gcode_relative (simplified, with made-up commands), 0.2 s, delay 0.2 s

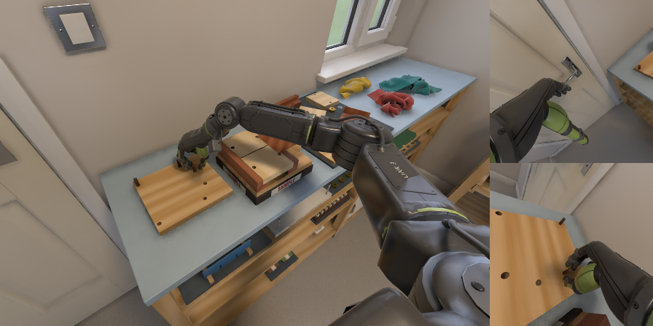R 598 -120 45, 8 4 -100, 56 83 8, 19, tips 15 30 124, 24 64 125, 6 64 125, -10 40 66, -21 39 60. L 480 328 318, 0 0 -100, -100 0 0, 96, tips 15 12 123, 21 -106 124, 4 -106 125, -13 -107 122, -28 -104 102. Base. Camera 97 -36 513, 65 -33 -69, -45 -89 0

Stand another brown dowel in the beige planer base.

T1 G91 G1 X-2.5 Y-6.6 Z23.6 A-0.3 B-0.3 C-0.5 S19.1
